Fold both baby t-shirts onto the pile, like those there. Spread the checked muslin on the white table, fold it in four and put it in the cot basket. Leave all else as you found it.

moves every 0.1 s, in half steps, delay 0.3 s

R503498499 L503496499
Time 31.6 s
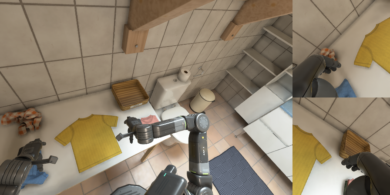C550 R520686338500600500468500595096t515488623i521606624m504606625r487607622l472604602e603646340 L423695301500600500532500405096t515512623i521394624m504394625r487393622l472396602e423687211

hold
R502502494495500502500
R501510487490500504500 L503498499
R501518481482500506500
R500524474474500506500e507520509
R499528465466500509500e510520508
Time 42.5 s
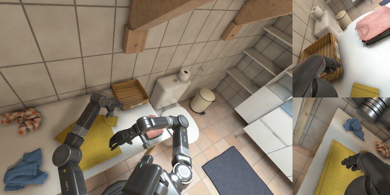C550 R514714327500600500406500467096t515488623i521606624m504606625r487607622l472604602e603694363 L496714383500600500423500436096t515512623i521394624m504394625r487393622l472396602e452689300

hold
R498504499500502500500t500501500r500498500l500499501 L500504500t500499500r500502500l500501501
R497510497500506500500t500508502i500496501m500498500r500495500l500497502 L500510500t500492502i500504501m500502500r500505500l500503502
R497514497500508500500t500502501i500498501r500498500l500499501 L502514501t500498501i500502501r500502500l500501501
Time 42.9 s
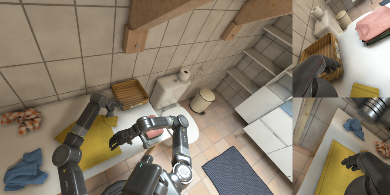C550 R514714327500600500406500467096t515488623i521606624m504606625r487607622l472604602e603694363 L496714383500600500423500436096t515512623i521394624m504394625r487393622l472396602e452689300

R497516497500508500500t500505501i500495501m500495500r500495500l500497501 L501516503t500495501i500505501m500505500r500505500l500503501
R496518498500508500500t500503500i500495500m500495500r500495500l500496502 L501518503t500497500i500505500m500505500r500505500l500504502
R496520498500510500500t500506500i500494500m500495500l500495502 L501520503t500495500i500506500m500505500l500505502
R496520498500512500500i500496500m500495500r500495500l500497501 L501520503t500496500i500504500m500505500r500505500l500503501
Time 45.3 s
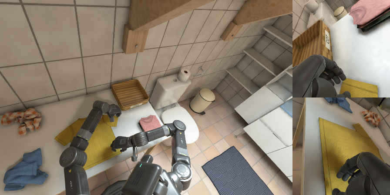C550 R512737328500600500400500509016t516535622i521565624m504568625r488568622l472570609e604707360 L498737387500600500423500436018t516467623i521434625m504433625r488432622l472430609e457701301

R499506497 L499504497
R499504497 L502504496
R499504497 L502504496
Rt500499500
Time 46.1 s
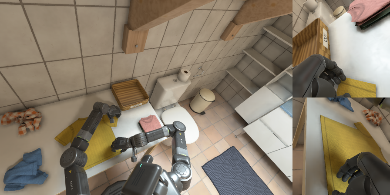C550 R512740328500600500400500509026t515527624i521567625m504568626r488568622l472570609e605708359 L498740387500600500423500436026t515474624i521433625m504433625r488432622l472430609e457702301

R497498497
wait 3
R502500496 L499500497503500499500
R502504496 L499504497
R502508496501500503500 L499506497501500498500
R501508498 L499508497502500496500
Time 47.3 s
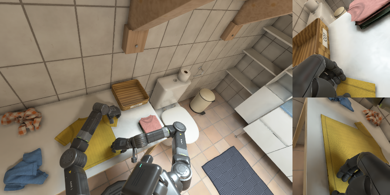C550 R512742327499600500400499509026t515527624i521567625m504568626r488568622l472570609e606710359 L498741387501600501423502436026t515474624i521433625m504433625r488432622l472430609e457704300

R501504498 L499506497501500498500
Rm500500499
hold
hold
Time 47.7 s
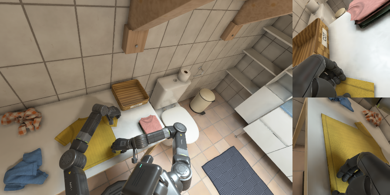C550 R512743327497600501400496509026t515527624i521568625m504568626r488568622l472570609e608711358 L498743387502600502423503436026t515474624i521433625m504433625r488432622l472430609e456705299

R498502499t501501500i500498500m500498500r500499500l500498500 L497504497t501498500i500501500m500502500r500502500l500501500
Rt501509498i500495499r500495500l500495500 L497502497t501491498i500504499m500503499r500506500l500506500
R496502498t503523493i500488497m500494499 L497502497t503477493i500512497m500506498
Rt504535485i499481493m500491496r500496500l500496500 L498502495t504466486i499518494m500509497
R497498497t504531485i499482493m500490496r500497500l500497500 Lt504469485i499517494m500509497r500503500l500503500
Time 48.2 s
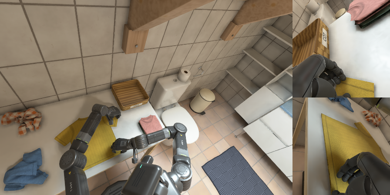C550 R512743327497600501400497509025t515527624i521567625m504567625r488568622l472570609e608711358 L498743387503600502423504436025t515474624i521433625m504433625r488433622l472430609e456705299

R497498497t503521489m500493498r500496500l500496500 Lt503480490i499514495m500508498r500503500l500504500
Ri500484494m500495499 L498496495t502485493m500505499r500504500l500504500
R496498498t504520489i500483494m500495499r500497500l500497500 Li500515494m500504499r500504500l500504500
Ri500482494m500495499r500497500l500497500 L497498497t503488494i500516494m500504499r500504500l500504500
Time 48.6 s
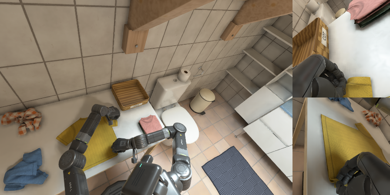C550 R511743328497600501400497509000t516547618i520560623m504558622r488562622l472564609e607711358 L497743387503600502423504436000t516448616i520443623m504443622r488439622l472437609e455706299

R496498498t504520489i499482493m501494498r500497500l500497500 L497500497t499517508i501500502m500498503r499500500l501500500
Rt504520489i498481493m501493498r500497500l500497500 Lt499515507i501496501m500495503r500501500l501501500
R497498497t504521489r500497500 L496500494t500505503i500501499m500498501r500502500l500501500
R496498498t504522488i498480492m500492498l501498500 Lt500505502i500500501m500499501r500501500l500501500
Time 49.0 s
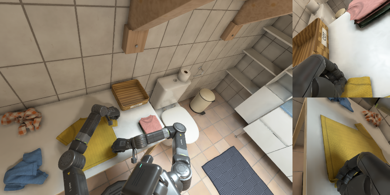C550 R511743328497600501400497509000t515549619i522559624m504557623r488558622l472560609e607711358 L497743387503600502423504436000t516447617i520442624m504445622r488443622l472442609e455706298

Rt505523487i500479491m500492497r500498500l501498500 Lt501493498i500505499m500503499r500503500l500503500
R496500498t506524486i501478491m500491496r500498500l500498500 L497500497t503482492i500512496m500506498
Rl500498500 Lt505468483i499518492m501509496
Rm501491496 Lt505471482i499517492m501508496
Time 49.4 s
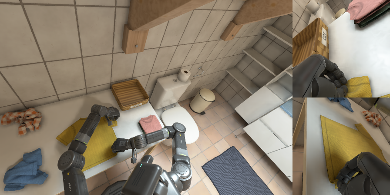C550 R510743328497600501400497509000t514549619i519559625m504557624r488555622l472557609e606711358 L497743386503600502423504436000t515458623i521442624m504443625r487445622l472443609e454706298

Rt505524486i497480491m501491496r500498500l500498500 Lt505474484r500501500
Rm501490496 Li498518492m500507497l500501500
Lr500501500
Rr500499500l500499500 Lt500512506i498498502m500498502r500503500l500503500
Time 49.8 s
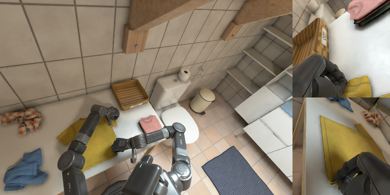C550 R510743328497600501400496509000t514551619i523555625m503556624r488553622l472555610e606711358 L497743386503600502423504436000t515449620i521445624m505447623r487447622l473445609e454706298

Rt505522487i495483492m502489495r500499500 Lt502508506i503503501m500502502r500505500l500505500
Li503504500r500505500
Rm501488495l500499500 Lt501504503i501507499m500504500
Rt505522486 Lt501503502i500508499m500506500
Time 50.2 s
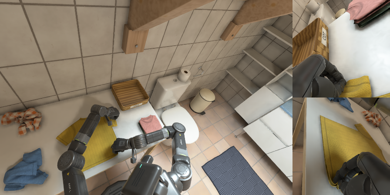C550 R510743328497600501400496509000t514553618i524552624m503556625r488551622l472553610e606711358 L497743386503600502423504436000t513448619i518443625m504447624r487448622l472446610e454706298

Rr500499500
Ri495484492 Lt501500501i499507498m501502499
Lt503485493i498514494m501506496
Lt505469484i497523490m502512494
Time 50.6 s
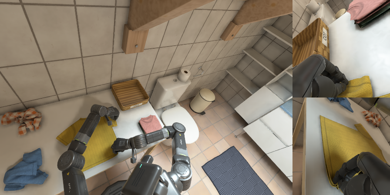C550 R510743328496600501400496509000t514553619i525550624m503557625r488550622l472552610e606711358 L497743386503600503423504436000t514451624i522445627m503450626r487453622l472451610e454706298

Rt507522486i498482491 Lt506463478i496528487m502514493
R498500499
L497502497
Lm503512493
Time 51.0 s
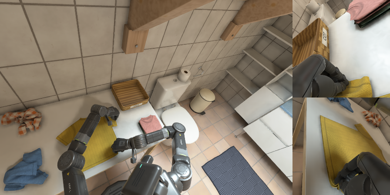C550 R510743328496600501400496509000t512554618i521552625m502557625r488550622l472552610e606711358 L497743386503600503423504436000t513449623i522447626m503451626r487453622l472451610e454706298

hold
hold
hold
hold
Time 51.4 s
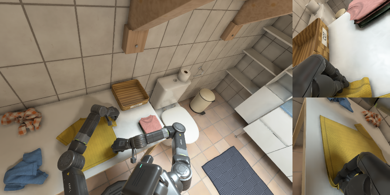C550 R510743328497600501400496509000t513554619i522552625m502557625r488549622l472552610e606711358 L497743386503600503423504436000t514446622i522449626m503452626r487453622l472451610e454706298

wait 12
R499496497 L498496495
R498492495e498490504 L496490494e494490500
Re498492504 Le494490500
hold
hold
hold
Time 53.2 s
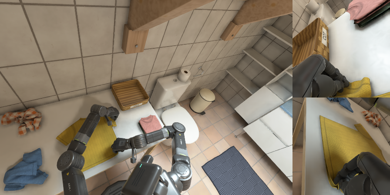C550 R510743328497600501400497509000t513554619i522552625m502557625r488549622l472552610e605710358 L496742386503600502423503436000t514446622i523449626m504452626r487453622l472451610e453705298

L499498497
hold
hold
hold
hold
hold
Lt506468480
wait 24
L499494497
L499488497
L501484498
L501482498
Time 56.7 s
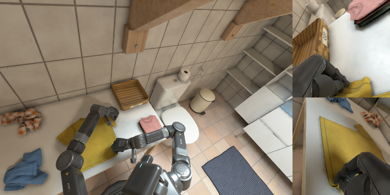C550 R510742327497600501400497509000t513554619i522552625m502557625r488549622l472552610e605710359 L496742386503600502423504436000t514446622i523449626m504452626r487453622l472451610e453705298

L500482496
L500482496
L499484497
L499486497
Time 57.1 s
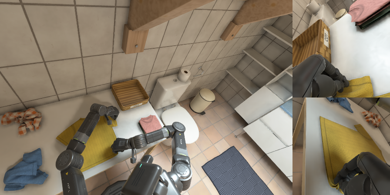C550 R510742327497600501400497509000t513554619i522552625m502557625r488549622l472552610e605710359 L496740386503600502423504436000t514446622i523449626m504452626r487453622l472451610e453704298

L499490497
Lt500511502i499501500m499497500r500496500l500496500
hold
Lt499511501i500501500
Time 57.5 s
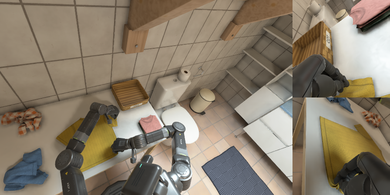C550 R510742327497600501400497509000t513554619i522552625m502557625r488549622l472552610e605710359 L496737386503600502423504436000t514446622i523449626m504452626r487453622l472451610e453703298

Lt499508500m500499500
hold
Li500501500m499498501
Lt498504501i501501500
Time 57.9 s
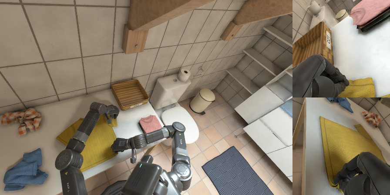C550 R510742327497600501400497509000t513554619i522552625m502557625r488549622l472552610e605710359 L496736386503600502423504436000t514449621i523447626m503451625r487450622l472447609e453702298

Lt498507501i501498500m499496501r500498500l500499500
L499498497t498511502i501495501m499493502r500496500l500496500
Lt497514502i501490502m499491502r500495500l500495500
Lt498513502i502491502r500496500
Lt500506501i501491502m500496500
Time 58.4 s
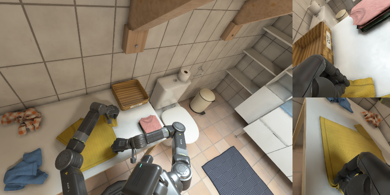C550 R510742327497600501400497509000t513554619i522552625m502557625r488549622l472552610e605710359 L496736386503600502423504436000t514451620i524449626m503452624r487449622l472447609e453702298

Lt501504501i499494501m501496500r500497500l500497500
Lt502502501i499493501m501497500
L496498498t502502501i499496499m501497500r500496500l500496500
Lt501502501i499494499m501497499r500496500l500496500
